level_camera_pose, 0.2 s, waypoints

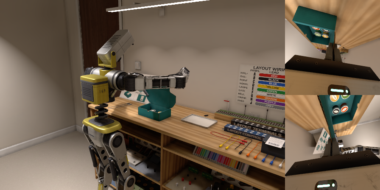R 201 400 1717, -53 67 52, -70 2 -72, 2. L 44 503 1872, 52 70 -49, 69 -1 72, 2. Base. Camera 647, 0 26 97, 100 1 0
R550600679447567552430502428002 L511626718552570451569499572002 B500500500

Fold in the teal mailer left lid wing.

R550600679449567554431505428000 L511626718552570451569499572000
